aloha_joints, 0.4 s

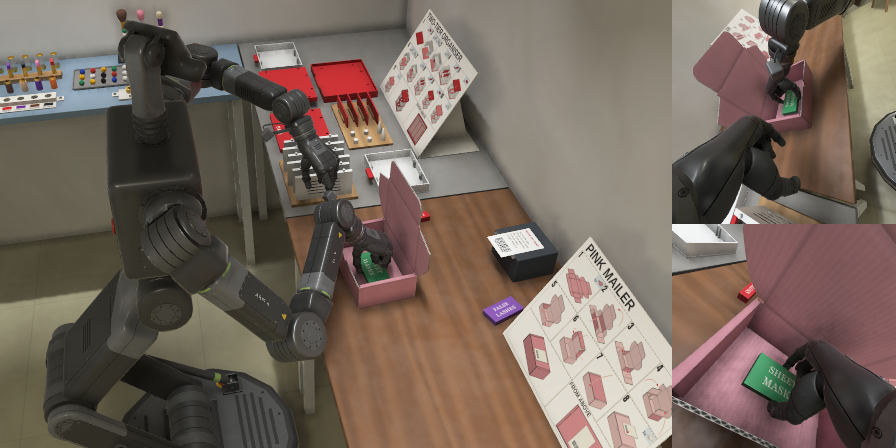R joints 38 13 -57 102 8 -89 55, 465 -2 820, 0 0 -100, 100 6 0, 33, tips 15 13 124, 15 78 125, 6 45 63, -10 42 56, -22 41 51. L joints 60 71 -69 125 79 -51 -5, 376 203 914, 0 0 -100, -55 83 0, 34, tips 15 -13 125, 15 -80 125, 7 -44 74, -10 -41 66, -21 -39 59. Torso joints 303. Base. Camera 46 -1278 2088, 19 74 -65, 97 -24 1
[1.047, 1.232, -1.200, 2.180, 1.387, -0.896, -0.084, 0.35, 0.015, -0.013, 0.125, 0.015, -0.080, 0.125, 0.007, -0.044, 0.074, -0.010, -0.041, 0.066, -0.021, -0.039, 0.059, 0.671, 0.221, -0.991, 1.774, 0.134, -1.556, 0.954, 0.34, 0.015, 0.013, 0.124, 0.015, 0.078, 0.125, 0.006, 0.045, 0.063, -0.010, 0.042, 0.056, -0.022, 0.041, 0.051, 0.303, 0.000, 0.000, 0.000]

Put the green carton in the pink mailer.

[1.047, 1.232, -1.200, 2.180, 1.387, -0.896, -0.085, 0.35, 0.015, -0.013, 0.124, 0.015, -0.080, 0.125, 0.007, -0.044, 0.074, -0.010, -0.041, 0.065, -0.021, -0.039, 0.059, 0.668, 0.221, -0.992, 1.770, 0.131, -1.550, 0.956, 0.44, 0.015, 0.006, 0.124, 0.015, 0.086, 0.125, 0.006, 0.044, 0.065, -0.010, 0.042, 0.057, -0.021, 0.041, 0.052, 0.303, 0.000, 0.000, 0.000]
